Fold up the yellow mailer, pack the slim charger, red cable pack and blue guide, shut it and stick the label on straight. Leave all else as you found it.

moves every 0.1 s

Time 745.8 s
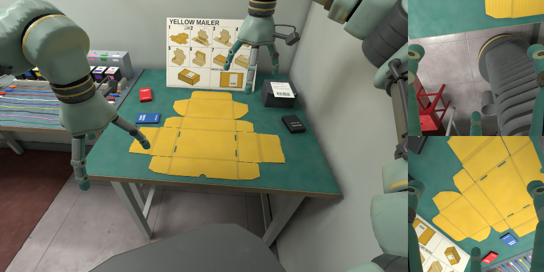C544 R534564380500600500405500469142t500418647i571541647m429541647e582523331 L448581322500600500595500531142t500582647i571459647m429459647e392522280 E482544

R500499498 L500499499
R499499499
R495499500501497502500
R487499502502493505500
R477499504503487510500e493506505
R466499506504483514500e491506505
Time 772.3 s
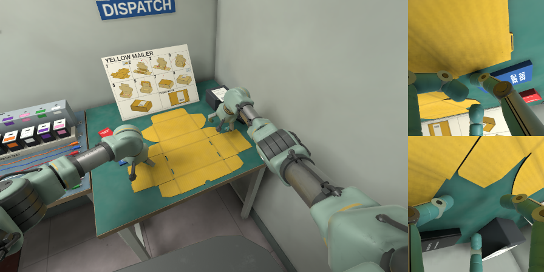C544 R522647430485585551448450569073t500457647i539523646m461523646e550592332 L436653377483588544417511446011t500498646i517491608m483491608e410587291 E482544

R500500496 L502502497t500503502
R501501495 L503502496
R503501491t500496500 L504502493t500504502
R505501488t500495500 L505502489
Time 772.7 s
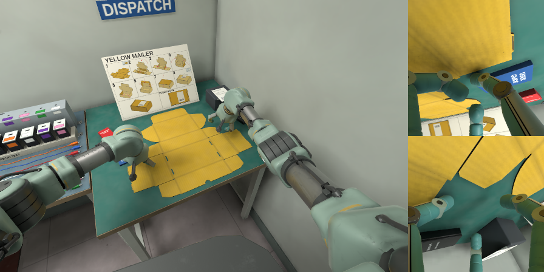C544 R523647429485585551448450569072t500457647i539523646m461523646e551593331 L437653376483588544417511446010t500499646i517491608m483491608e410587291 E482544

R509501480t500494500 L508502482
R513500474 L511502475t500504502
R516500466t500493501 L515502468
R519500461 L518502462t500505503
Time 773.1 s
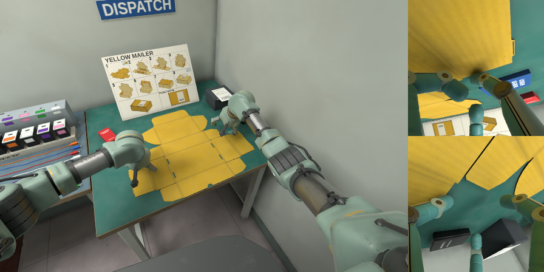C544 R526647422485585551448449569073t500456646i539523646m461523646e558601326 L440653369483588544417511446010t500499646i517491608m483491608e407588289 E482544

R520501459t500493501 L519502459
R520501459 L520502458
R518501462 L518502461t500505502
R516501467t500493501 L516502466
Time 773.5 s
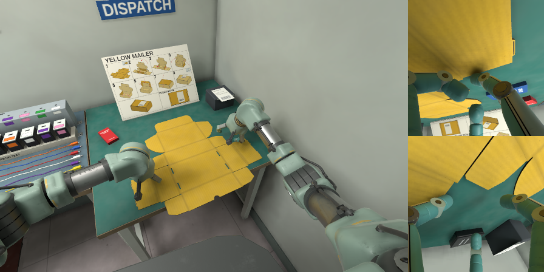C544 R532647411485585551448449569073t500456647i539523646m461523646e569610318 L446653358483588545417512446010t500500646i517491608m483491608e404590286 E482544

R513502473 L512502472
R510502479t500493500 L509502478
R508502483 L507502482
R507502486t500492500 L506502485
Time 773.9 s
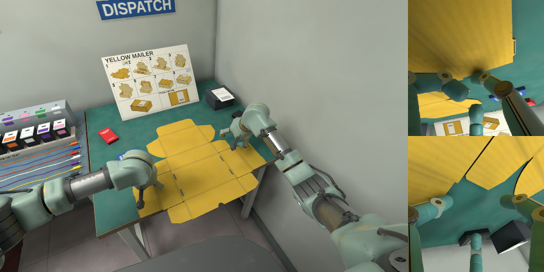C544 R535647405485585551448449569073t500456646i539523646m461523646e574614313 L449653352483588544417512446010t500500646i517491608m483491608e403592284 E482544

R505501489 L505502488e500499501
R504501492 L503502491e500499501
Lt500504503
Rt500492501
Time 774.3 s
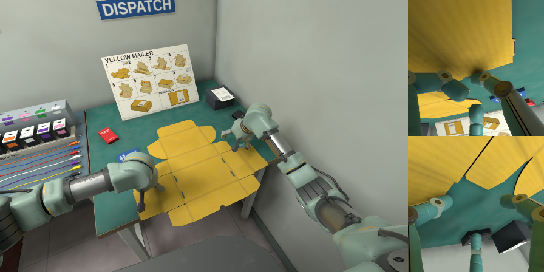C544 R536647403485585551448449569074t500456646i539523646m461523646e576615312 L450652350483588544417511446010t500500647i517491608m483491608e402591284 E482544

L501502496
Rt500491501
hold
Lt500505502
R501500497 L501501496
R501492497 L501491496
R501483497 L501480497t500505503
R501478497499501499500t500493501 L500473498500500499500
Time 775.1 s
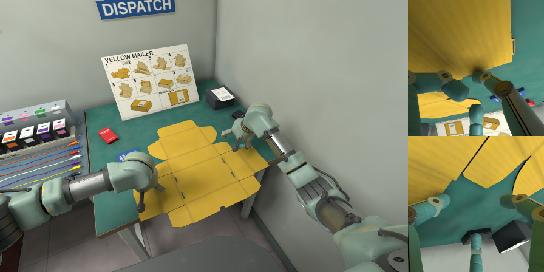C544 R536646402485585550448450569078t500450647i539523646m461523646e577614312 L450651349483588544417511446012t500503648i517491608m483491608e402590284 E482544

R498479495497501499500t500499501 L499472500502501497500t500499499
R489486482491502498500t500506500 L497479501505502493500t500496498
R477494465485504497500t500507499 L494484505508503489500t500496498
R463499442480505496500t500506499e476503505 L490487510510503486500
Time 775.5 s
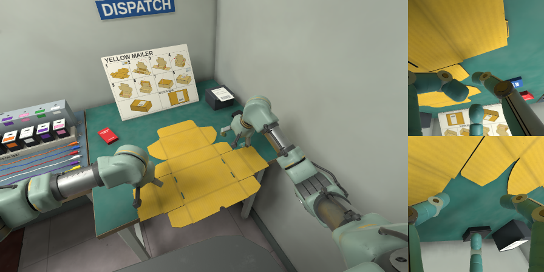C544 R534641398487589544449456574076t500452647i539523646m461523646e574613314 L449644350489587547417518448010t500501647i517491608m483491608e397587283 E482544

R452502425478505495500 L488489516511504484500
R447504413478505494500 L485490522512504484500
R445506411478505494500e478501504 L483491527512504484500
R451507420478505494500e490485516 L479492533512504484500
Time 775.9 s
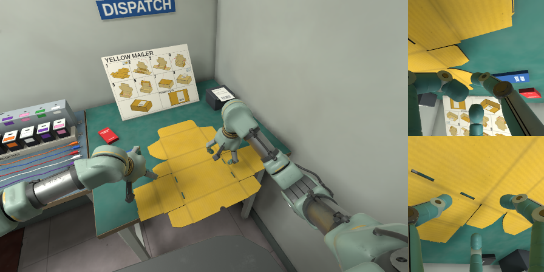C544 R521643377493596526451474583074t500455647i539523646m461523646e567615314 L447641355504583556419535453010t500500647i517491608m483491608e391589276 E482544

R460509434478505495500e499471525 L476494538512504484500
R475511455481504496500e501472523 L474495543512505484500
R488513474486504497500e500481515 L473496547513505484500
R496515488e499493506 L473496547512504485500
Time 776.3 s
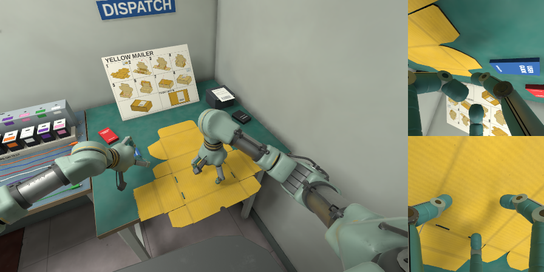C544 R509647356500600504455496589074t500455647i539523646m461523646e568608320 L439640370522572566426556464010t500500647i517491608m483491608e388590272 E482544

R499517495e498502499 L474497543511503487500
R500518497e496509495 L481496531508502491500
R501518498
L497497506
